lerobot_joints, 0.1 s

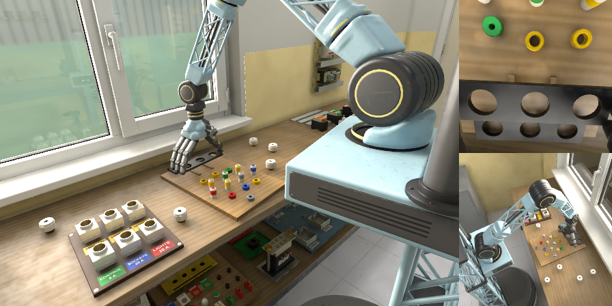R joints 13 46 13 107 -19 28 -73, 697 -31 65, 0 1 -100, 8 100 1, 152, tips 0 -111 164, 30 108 165, 0 109 166, -30 108 166. Torso joints 553. Camera -50 644 544, 60 -69 -41, -77 -64 -5
{"j1.pos": 12.8, "j2.pos": 46.3, "j3.pos": 12.8, "j4.pos": 107.2, "j5.pos": -19.0, "j6.pos": 28.3, "j7.pos": -72.7, "grip.pos": 100, "thumb_x.pos": 0.0, "thumb_y.pos": -110.6, "thumb_z.pos": 163.7, "index_x.pos": 30.3, "index_y.pos": 108.4, "index_z.pos": 165.5, "middle_x.pos": 0.0, "middle_y.pos": 108.8, "middle_z.pos": 166.0, "ring_x.pos": -30.3, "ring_y.pos": 108.1, "ring_z.pos": 165.9, "t1.pos": 552.8}

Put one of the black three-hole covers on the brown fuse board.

{"j1.pos": 10.0, "j2.pos": 43.8, "j3.pos": 13.4, "j4.pos": 107.7, "j5.pos": -17.9, "j6.pos": 30.5, "j7.pos": -69.8, "grip.pos": 100, "thumb_x.pos": 0.0, "thumb_y.pos": -99.8, "thumb_z.pos": 170.0, "index_x.pos": 30.3, "index_y.pos": 103.1, "index_z.pos": 168.3, "middle_x.pos": 0.0, "middle_y.pos": 103.2, "middle_z.pos": 168.8, "ring_x.pos": -30.3, "ring_y.pos": 102.9, "ring_z.pos": 168.6, "t1.pos": 552.7}
